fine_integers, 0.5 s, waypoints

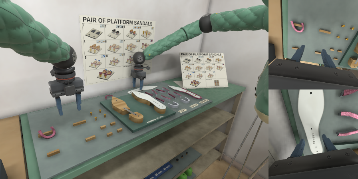R 846 -195 39, 0 0 -100, -100 6 0, 60. L 708 381 131, 0 -1 -100, -20 -98 1, 58. Camera 172 621 441, 61 -70 -37, -74 -67 4
84578,-19456,3887,-21493,22911,71,5965,70848,38133,13091,31208,-3074,10,5811

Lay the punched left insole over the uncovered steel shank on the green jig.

84623,-19461,1944,-21487,22899,61,5965,70828,38130,13105,31208,-3076,9,5811
